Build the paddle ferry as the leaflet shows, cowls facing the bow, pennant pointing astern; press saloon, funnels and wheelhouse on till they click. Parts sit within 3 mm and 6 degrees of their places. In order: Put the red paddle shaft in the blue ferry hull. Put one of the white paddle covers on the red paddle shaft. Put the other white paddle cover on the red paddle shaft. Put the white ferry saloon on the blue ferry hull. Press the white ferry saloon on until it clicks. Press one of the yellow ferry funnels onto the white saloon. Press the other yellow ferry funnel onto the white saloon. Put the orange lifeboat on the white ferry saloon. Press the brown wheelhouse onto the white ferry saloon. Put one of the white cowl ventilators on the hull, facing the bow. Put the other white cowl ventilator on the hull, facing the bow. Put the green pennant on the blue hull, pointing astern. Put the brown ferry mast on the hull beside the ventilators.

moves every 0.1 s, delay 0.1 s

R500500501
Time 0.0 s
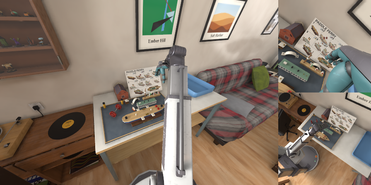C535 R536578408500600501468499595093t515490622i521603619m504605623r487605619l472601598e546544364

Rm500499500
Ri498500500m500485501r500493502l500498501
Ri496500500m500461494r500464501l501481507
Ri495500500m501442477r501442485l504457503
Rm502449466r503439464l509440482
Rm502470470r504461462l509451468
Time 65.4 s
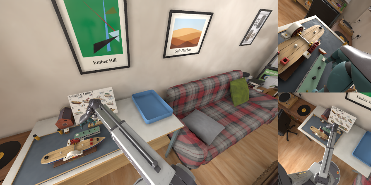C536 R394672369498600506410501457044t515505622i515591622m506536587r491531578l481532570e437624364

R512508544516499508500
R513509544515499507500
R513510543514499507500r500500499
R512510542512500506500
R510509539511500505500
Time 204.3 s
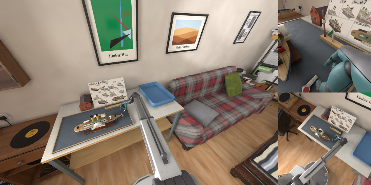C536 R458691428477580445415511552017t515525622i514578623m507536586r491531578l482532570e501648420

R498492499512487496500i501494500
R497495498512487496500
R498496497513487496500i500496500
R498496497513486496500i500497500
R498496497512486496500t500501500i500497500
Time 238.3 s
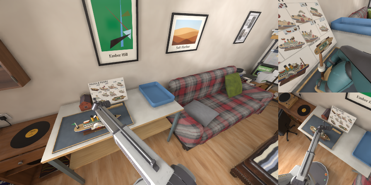C536 R410682441460577550578500562009t515528622i515567623m506536587r492531578l482532570e428645379

Rt500504500i500497500
Rt500505500i500495499
Rt500505500
Rt500505500i500497500
Rt500504500i500501500
Rt500504500
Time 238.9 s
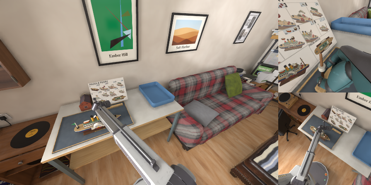C536 R410682441460577550578500562000t515535622i516562622m506536587r492531578l482532570e428645379

Rt500504500i500499500
Rt500504500i501496499
Rt500504500i501495499
Rt500504500
Rt500501499i499507501
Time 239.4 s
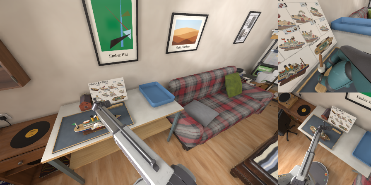C536 R410682441460577550578500562000t515539623i516560622m506537587r492531578l482532570e428645379

Rt500505497i499503500m500499498r500500498l501500499
Rt501508497i500498500m500498496r500499496l502499496
Rm501498496
Rt499497501i499506501m500500501r500500501l500501502
Rt500501499i500503500m500500501r500500501l500501503
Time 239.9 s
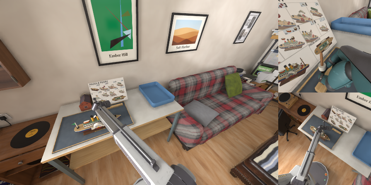C536 R410682441460577550578500562000t516542621i516562622m506536585r492530575l483531567e428645379

Rt500505498i500499500m500498496r500500497l500500499
Rt500510498i501492499r500499496l501499496
Rt499498501i499503500m500500502r499501501l500501502
Rt499498500i500503500
Rt500504498i500498500m500499500r500500501l500501502
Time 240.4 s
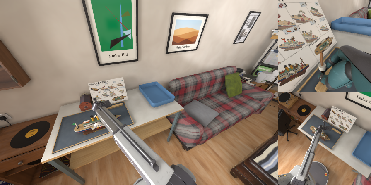C536 R410682441460577550578500562000t516541622i515564622m506536585r491531576l482532568e428645379

Rt500509497i501491498m500498496r500499496l501499496
Rl502499496
Rt499499500i499504500m500501502r500500501l500501503
Rt500503498i500501500m500500501r500500501l500501503
Rt500502499i500501500m500499498r500500498l500500501
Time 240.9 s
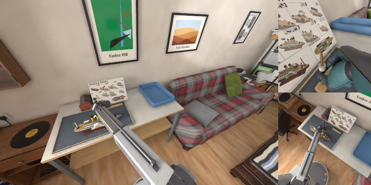C536 R410682441460577550578500562000t516541621i516563622m506536584r491531576l482532568e428645379

Rm500498496r500499496l501500497
Rr500499496
Rm501498496r500499496l501500498
hold
R500494500r500500497l501500499
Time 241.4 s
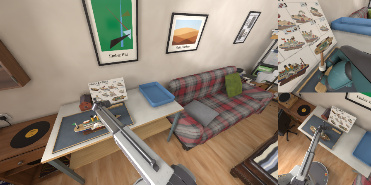C536 R410682441460577550578500562000t516542621i516563622m506535581r492530573l483531565e428645379

R499487500
R500478500
R502471499r500500498
R511470488
R521471476
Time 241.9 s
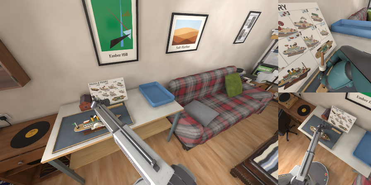C536 R410672440460577550578500562000t516542621i516563622m507535581r492530571l483531563e429634377

R528475468500501499500
R529479467
R526485470i500499500m500499497
R522489474t499503499i500498500r500500497l501500500
R521496476500501499500t499504499i500497500m500499496l501500499
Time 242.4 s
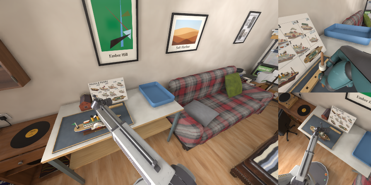C536 R424661424461577551579500561000t516542621i516563622m507534580r492530571l483531563e442626361

R522502476t499503499i500498500m500499496r500499496l501500498
R525504473t500501500i500499500r500500497l501500499
R527503470500500499500t500503499i500498499m500499499r500500499l500500501
R529499467t500504499
R529494467500501499500m500500501r499500500l500500502
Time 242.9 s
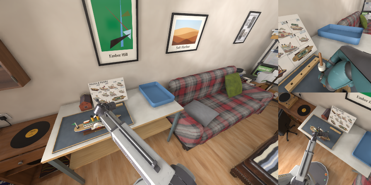C536 R437662409462577551579498561000t516542621i516562622m507534577r492530569l483531561e455626345

R521499476i500498500r499500500
R511508488t500505499i500496500
R505510497t500504499i500497500m500499499r500500499
hold
R501500501499500500500t500505499m500499500
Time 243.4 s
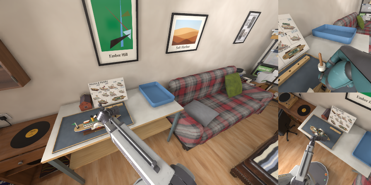C536 R445663400463577552580498560000t516542622i516562622m506534578r492530570l482531562e461628338

Rl501500501
Ri500497499r499500500
R501501501500500502500
R502502502501500503500
R503503502501500504500
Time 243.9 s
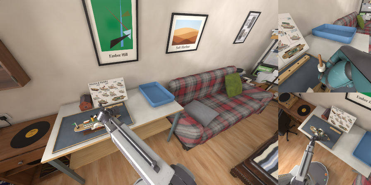C536 R445663400462577551580499560000t516542622i516562622m506534578r491530570l482531563e462628338

R503503502501500504500t500506498r500500499
R502502502
R501501502500500501500
hold
hold
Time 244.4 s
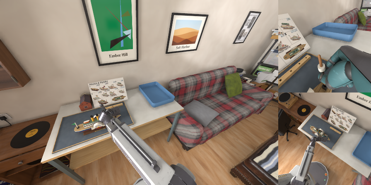C536 R445664400459575552580502560000t516542622i516562622m506534578r492530570l482531563e463629338

hold
hold
hold
R502500502
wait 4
Rt500507497
hold
Ri500496500m500499499r500500498l501500500
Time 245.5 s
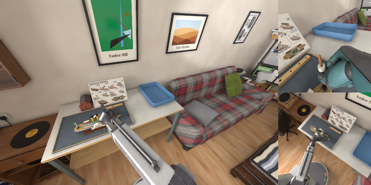C536 R445664401459575552580502560000t516543622i516562622m506534578r492530570l482531563e463629338

hold
hold
R501501500500499499500
hold
hold
